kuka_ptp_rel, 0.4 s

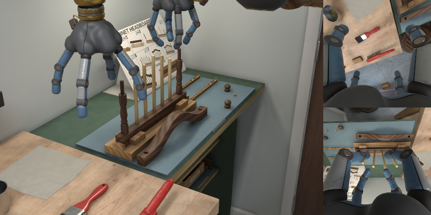R joints -69 95 87 107 84 91 118, 636 -62 347, 1 -1 -100, 92 40 0, 64, tips 0 -42 179, 42 0 178, 0 42 179, -41 0 178. L joints 54 102 -95 88 -78 85 -57, 746 382 350, 0 0 -100, 0 -100 0, 195, tips 0 110 179, 110 0 179, 0 -110 179, -110 0 179. Torso joints 456. Base. Camera 399 1294 777, 18 -88 -44, -98 -20 -1

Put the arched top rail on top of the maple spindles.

R: PTP_REL {A1 -3.74, A2 -4.11, A3 5.27, A4 -0.05, A5 5.57, A6 -3.62, A7 4.55}
R: GRIP(63.6)
L: PTP_REL {A1 -0.07, A2 -0.01, A3 -0.02, A4 -0.03, A5 -0.01, A6 0.00, A7 0.03}
